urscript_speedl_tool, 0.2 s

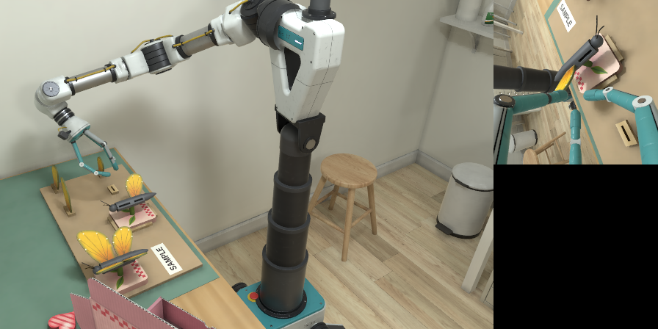R -398 882 1275, 67 69 -28, -57 71 40, 25, tips 0 -19 199, 17 10 199, -16 9 199. Base. Camera 1027, 2 55 83, 100 -4 0

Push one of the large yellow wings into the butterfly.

speedl(in_tool([0.045, 0.026, -0.042, -0.48, -0.29, -0.46]), a=5)
rq_move(228)
set_thumb([0.000, 0.007, -0.001])
set_index([0.000, 0.000, 0.000])
set_middle([0.000, 0.000, 0.000])
set_base([0.000, 0.000, 0.00])
